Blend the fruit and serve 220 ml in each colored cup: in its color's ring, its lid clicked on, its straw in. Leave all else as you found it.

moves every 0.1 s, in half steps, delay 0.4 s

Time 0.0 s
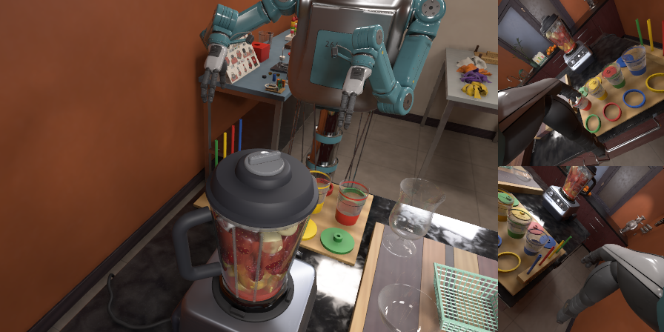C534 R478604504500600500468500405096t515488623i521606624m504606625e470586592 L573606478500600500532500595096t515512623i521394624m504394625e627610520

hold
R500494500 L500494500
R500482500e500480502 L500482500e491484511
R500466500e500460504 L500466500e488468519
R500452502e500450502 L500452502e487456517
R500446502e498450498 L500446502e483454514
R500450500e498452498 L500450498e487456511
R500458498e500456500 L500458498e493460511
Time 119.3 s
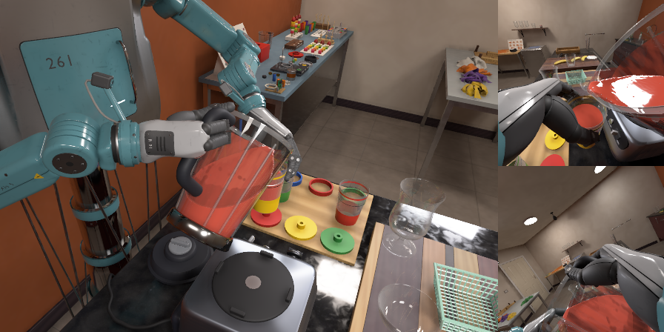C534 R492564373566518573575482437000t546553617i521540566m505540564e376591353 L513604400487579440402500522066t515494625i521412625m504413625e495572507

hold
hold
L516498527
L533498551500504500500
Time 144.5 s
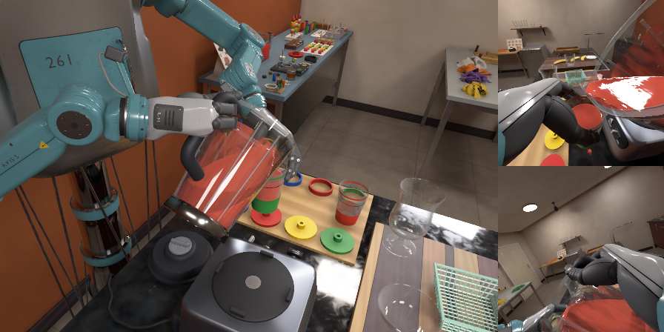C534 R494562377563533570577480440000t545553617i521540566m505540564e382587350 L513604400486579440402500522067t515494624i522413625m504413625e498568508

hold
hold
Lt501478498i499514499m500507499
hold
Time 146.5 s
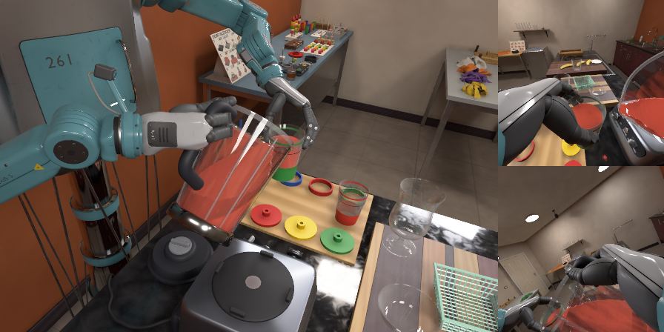C534 R492563375564520574576481439000t545553617i521540566m505540564e376589350 L523589412486579440402500522066t514494624i521413625m504413625e501552520

R491502489509498493500 L498414500
R491500491509500491500 L496414496
R493502491509500491500 L491418493
R493500493509500493500 L482434480
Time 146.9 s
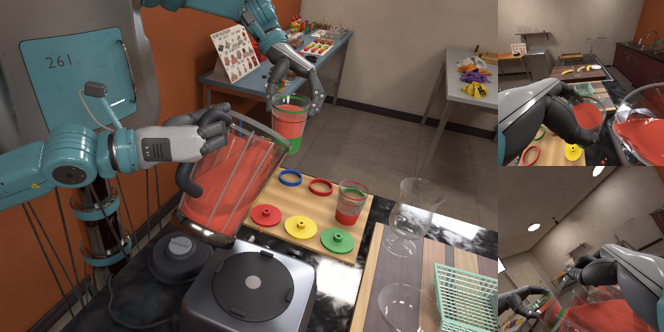C534 R491565372565508575575481437000t545553617i521540566m505540564e372588347 L523569412486579440402500522066t514494624i521413625m504413625e504544518

R495500490508500495500 L471456462
R495498492504500496500 L462480451
L459496449
L457502450
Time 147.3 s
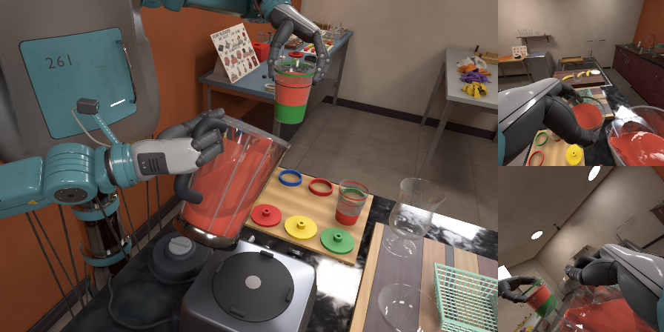C534 R489566371565499576575482436000t545553617i521540566m505540564e370585343 L522553411486579440402500522066t514494624i521413625m504413625e507542514

L457504450
L457504450
L460504451
L466502461
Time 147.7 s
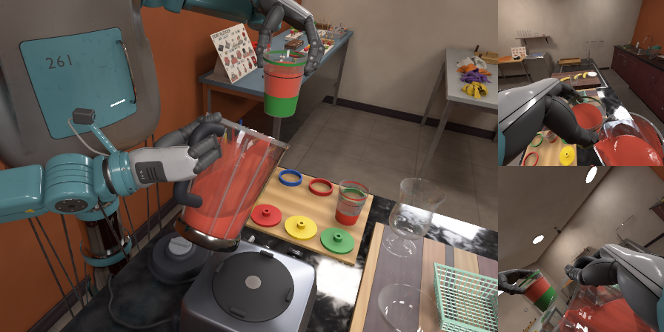C534 R489567369565494576574482435000t545553617i521540566m505540564e369580338 L515548401486579440402500522066t514494624i521413625m504413625e512544499

L476500474
L487500487504500498500
L496496496508500497500
L498496500516500497500e504474476
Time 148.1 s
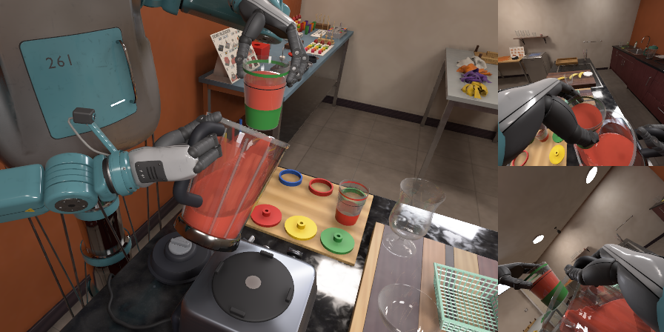C534 R489566369565494576574482435000t545553617i521540566m505540564e369580338 L505549389486579440402500522066t514494624i521413625m504413625e513548481

L496496498524500496500
L498494496530500493500e504454459
L498494496532500493500e505444461
L498494498532500493500e503440466
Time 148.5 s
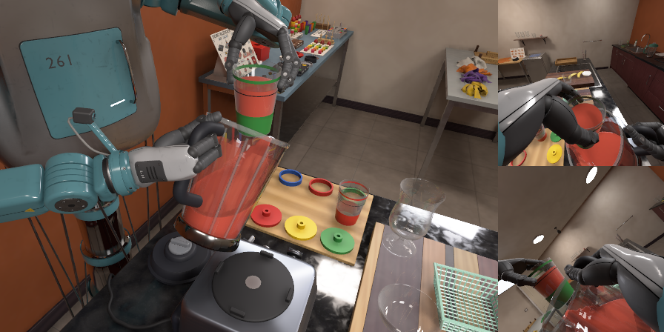C534 R489566369565494576574482435000t545553617i521540566m505540564e369580338 L503549386487581442402500522066t514494624i521413625m504413625e513547477

L496496498531500491500e499440466
L496494498529500491500e495440466
L498496498528500494500e493448468
L498498498524500496500e492454475
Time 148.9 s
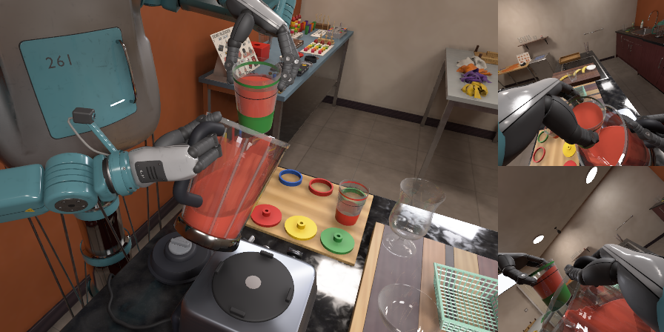C534 R489566369565494576574482435000t545553617i521540566m505540564e369580338 L503549386491591460402500522066t514494624i521413625m504413625e514538469

L498496498522500496500e492456481
L498494500518500494500
L496496500514500497500e490474481
L496498498512500497500e493474489
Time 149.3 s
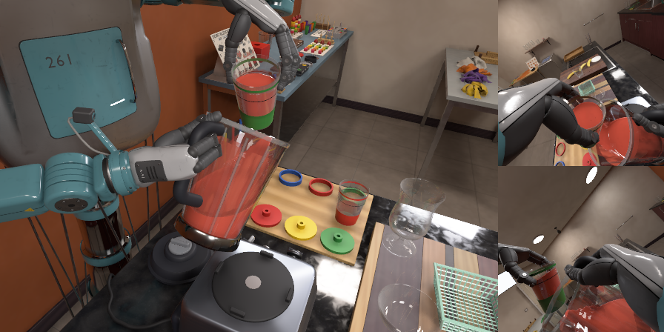C534 R489566369565494576574482435000t545553617i521540566m505540564e369580338 L503550386496598481402500522066t514494624i521413625m504413625e513526462

L498498498510500497500
L498496500508500497500e496478496
Le496476500
L498496500504500500500
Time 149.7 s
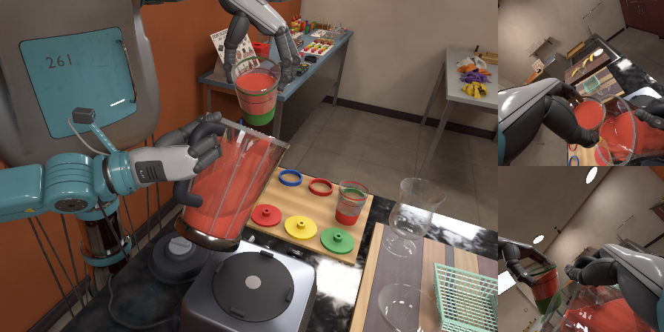C534 R489566369565494576574482435000t545553617i521540566m505540564e369580338 L503549386499600495402500521066t515494624i521413625m504413625e511518458

Le496486496
hold
hold
hold
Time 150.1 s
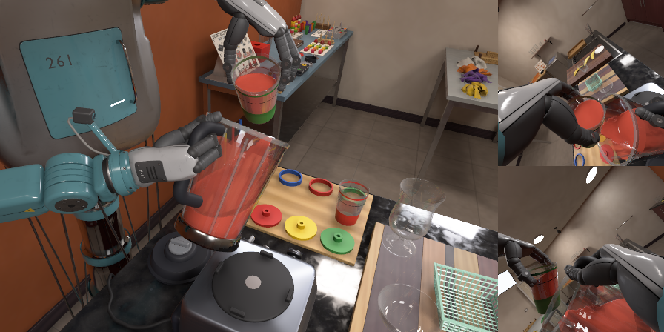C534 R489566369565494576574482435000t545553617i521540566m505540564e369580338 L503549386500600500402500521066t515494624i521413625m504413625e510513456

hold
hold
hold
hold
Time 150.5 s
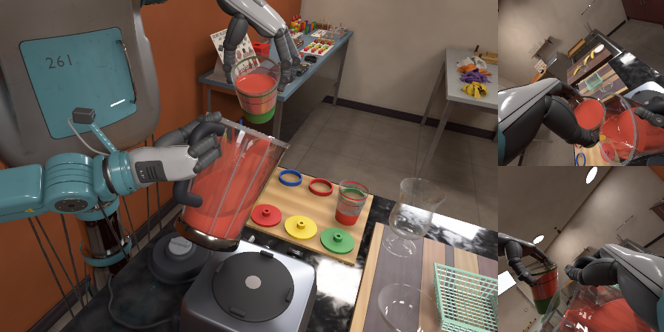C534 R489566369565494576574482435000t545553617i521540566m505540564e369580338 L503549386500600502402500521066t515494624i521413625m504413625e510512456

hold
hold
L498498502504500498500e496488496
L498498500508500497500e493480495
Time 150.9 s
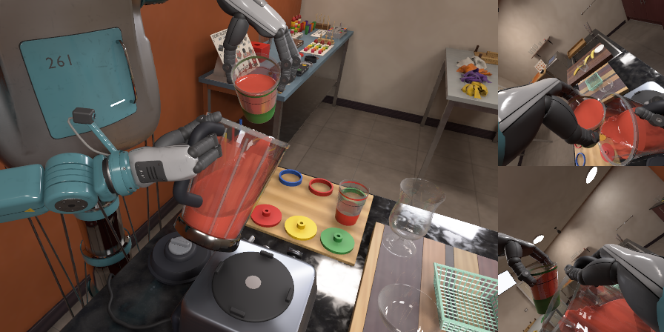C534 R489566369565494576574482435000t545553617i521540566m505540564e369580338 L503549386500600502402500521066t515494624i521413625m504413625e510512456

L498496500508500497500t500479499i500514500e491480491
L496496500508500499500e491482491
L496498500508500499500e491482491
L498496500506500497500e491480493
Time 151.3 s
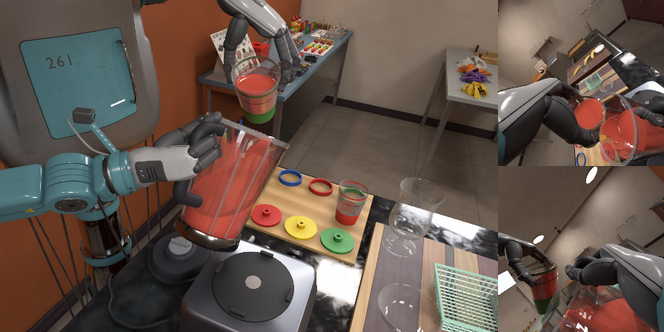C534 R489566369565494576574482435000t545553617i521540566m505540564e369580338 L503550386501600504402500521066t515494624i521413625m504413625e509510455

L498496500504500498500e494482497
Le496486500
L498498502502500500500
L498498502
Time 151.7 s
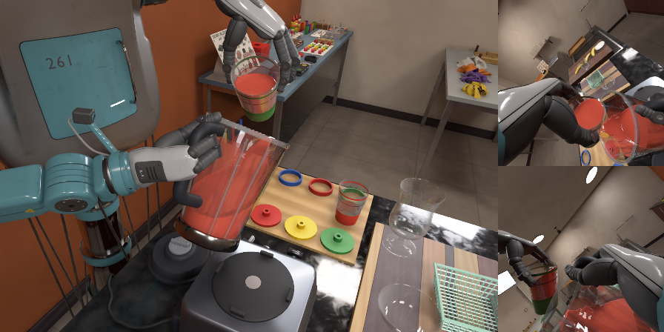C534 R489566369565494576574482435000t545553617i521540566m505540564e369580338 L503550386502600509402500521067t515494624i521412625m504413625e507506454

hold
hold
hold
hold
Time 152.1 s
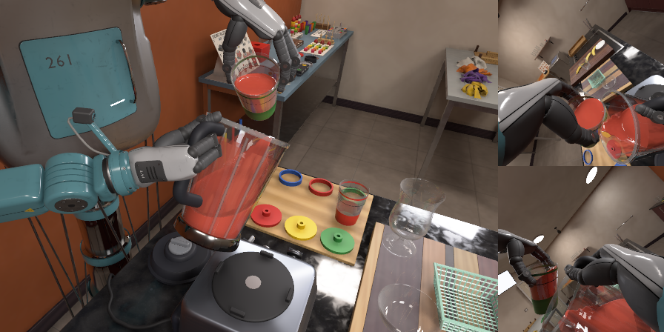C534 R489566369565494576574482435000t545553617i521540566m505540564e369580338 L503549386502599511402500521067t515494624i521412625m504413625e507504453

hold
hold
hold
hold
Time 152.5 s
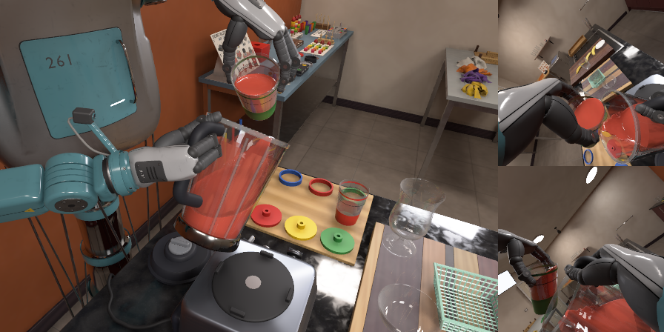C534 R489566369565494576574482435000t545553617i521540566m505540564e369580338 L503549386502599511402500521067t515494624i521412625m504413625e507504453

hold
hold
hold
hold
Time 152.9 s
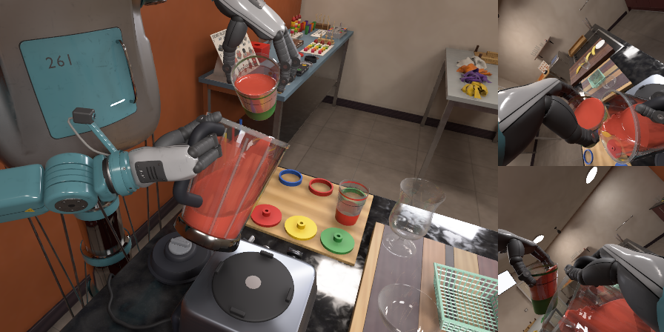C534 R489566369565494576574482435000t545553617i521540566m505540564e369580338 L503549386502599511402500521067t515494624i521412625m504413625e507505453

hold
hold
hold
L498498500502500500500e496490498
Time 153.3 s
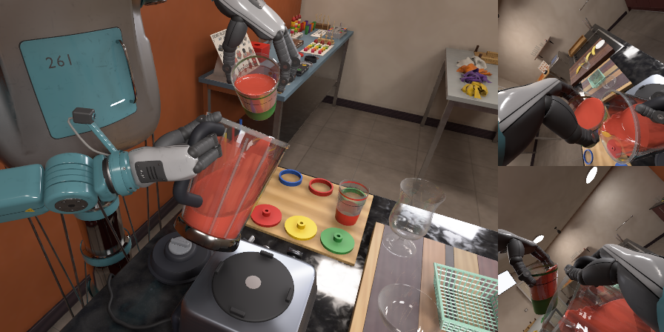C534 R489566369565494576574482435000t545553617i521540566m505540564e369580338 L503549386502599511402500521067t515494624i521412625m504413625e507505453

L498498500506500497500e491482495
L498496500506500497500e489482493
L498496500506500499500e491484495
L498496500506500499500e491484495
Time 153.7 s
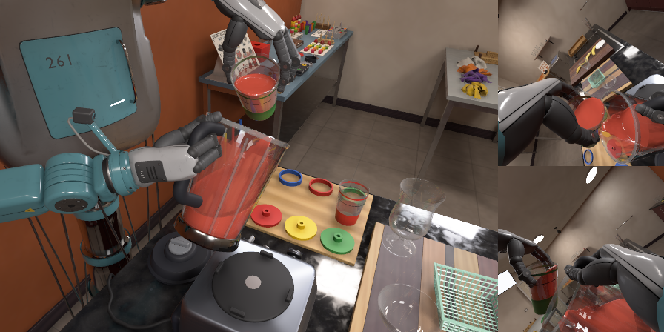C534 R489566369565494576574482435000t545553617i521540566m505540564e369580338 L503549386502599511402500521067t515494624i521412625m504413625e507505453

Le492484497
hold
hold
hold
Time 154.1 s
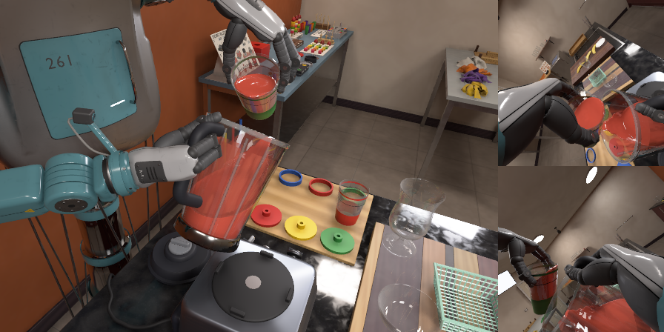C534 R489567369565494576574482435000t545553617i521540566m505540564e369581338 L503550386503599515402500521067t515494624i521412625m504413625e505501452

hold
hold
hold
hold
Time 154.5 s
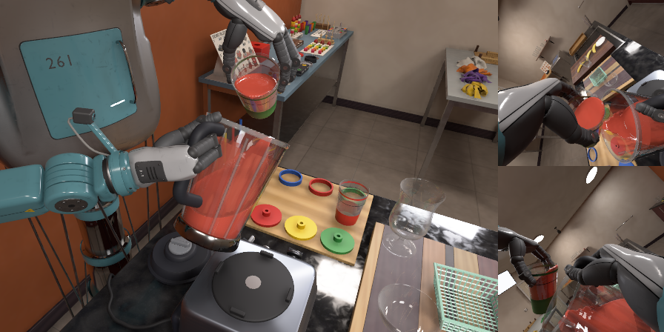C534 R489566369565494576574482435000t545553617i521540566m505540564e369581338 L503549386503599516402500521067t515494624i521412625m504413625e504499452

hold
hold
hold
hold
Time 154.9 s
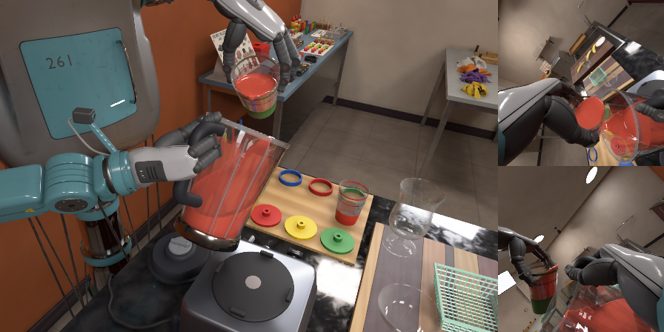C534 R489566369565494576574482435000t545553617i521540566m505540564e369581338 L503549386503599516402500521067t515494624i521412625m504413625e504499452

hold
hold
hold
hold
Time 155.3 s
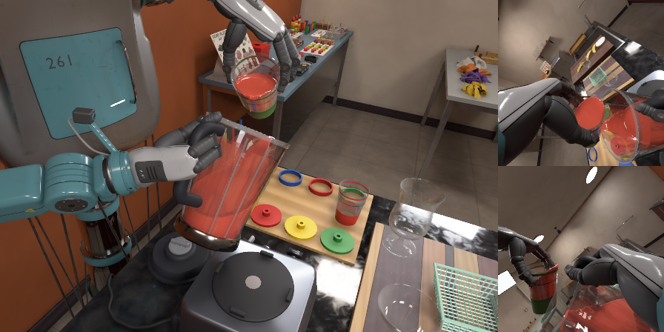C534 R489566369565494576574482435000t545553617i521540566m505540564e369581338 L503549386503599516402500521067t515494624i521412625m504413625e504499452

hold
hold
hold
hold
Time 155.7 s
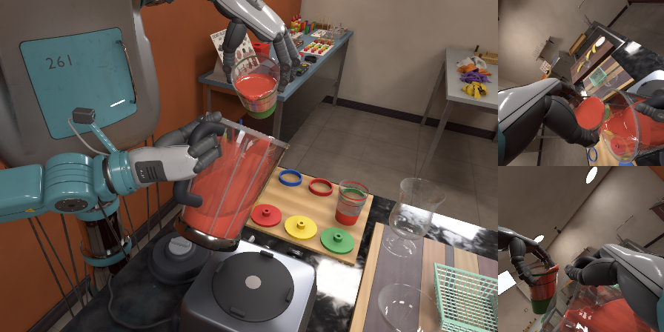C534 R489566369565494576574482435000t545553617i521540566m505540564e369581338 L503549386503599516402500521067t515494624i521412625m504413625e504499452

hold
hold
hold
hold
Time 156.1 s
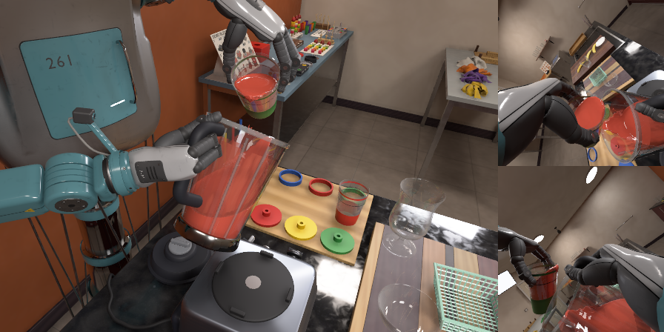C534 R489566369565494576574482435000t545553617i521540566m505540564e369581338 L503549386503599516402500521067t515494624i521412625m504413625e504499452

hold
hold
hold
hold
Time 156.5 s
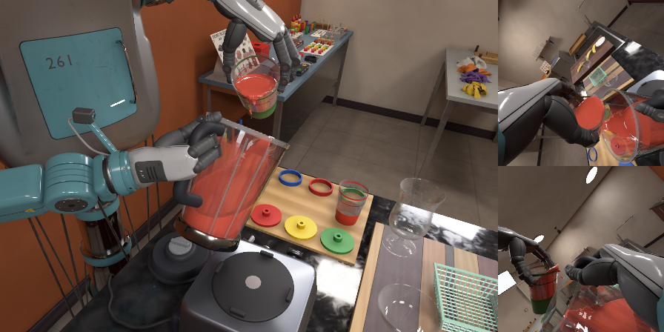C534 R489566369565494576574482435000t545553617i521540566m505540564e369581338 L503549386503599516402500521067t515494624i521412625m504413625e504499452

hold
hold
hold
hold
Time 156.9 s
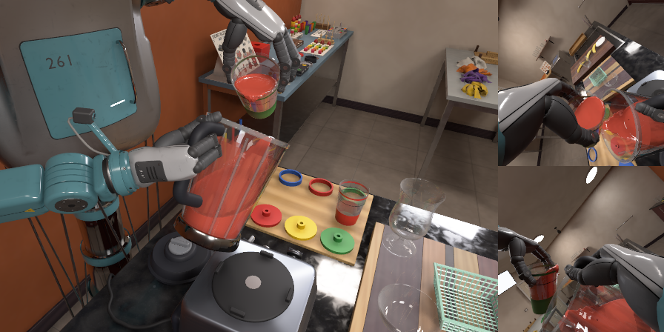C534 R489566369565494576574482435000t545553617i521540566m505540564e369581338 L503549386503599516402500521067t515494624i521412625m504413625e504499452

hold
hold
hold
hold
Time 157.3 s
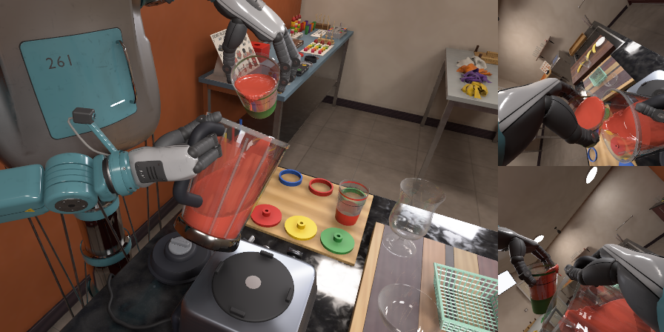C534 R489566369565494576574482435000t545553617i521540566m505540564e369581338 L503549386503599516402500521067t515494624i521412625m504413625e504499452

hold
hold
hold
hold
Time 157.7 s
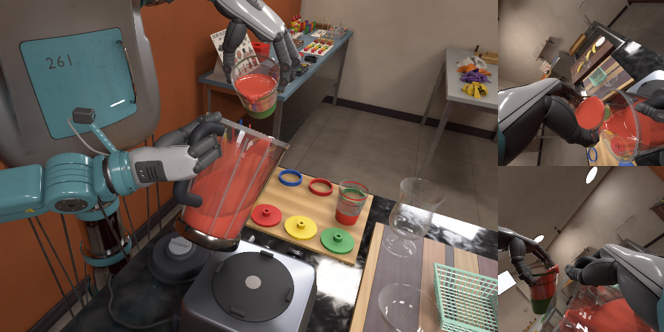C534 R489566369565494576574482435000t545553617i521540566m505540564e369581338 L503549386503599516402500521067t515494624i521412625m504413625e504499452

hold
hold
hold
hold
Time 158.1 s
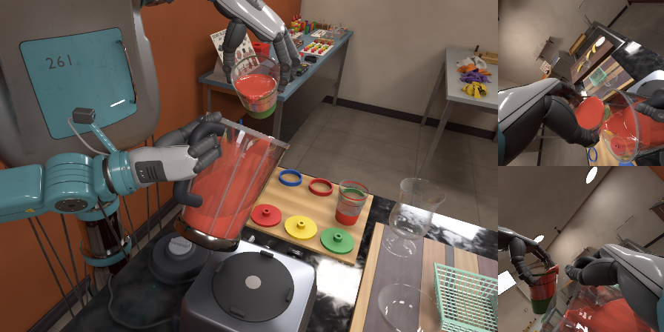C534 R489566369565494576574482435000t545553617i521540566m505540564e369581338 L503549386503599516402500521067t515494624i521412625m504413625e504499452

hold
hold
hold
hold
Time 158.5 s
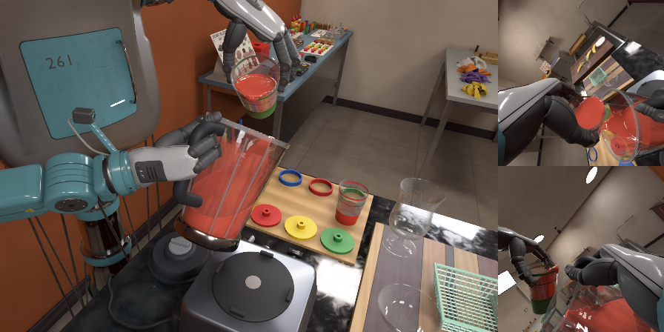C534 R489566369565494576574482435000t545553617i521540566m505540564e369581338 L503549386503599516402500521067t515494624i521412625m504413625e504499452

hold
hold
hold
hold
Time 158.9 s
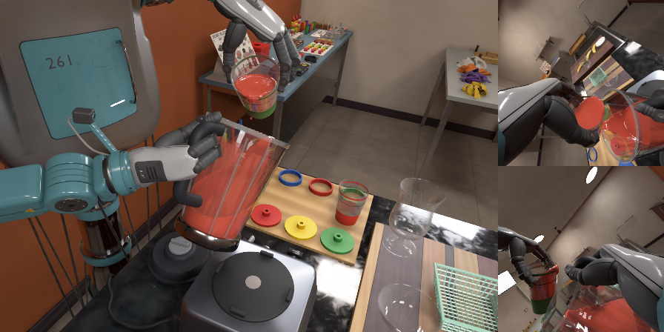C534 R489566369565494576574482435000t545553617i521540566m505540564e369581338 L503549386503599516402500521067t515494624i521412625m504413625e504499452

hold
hold
hold
hold
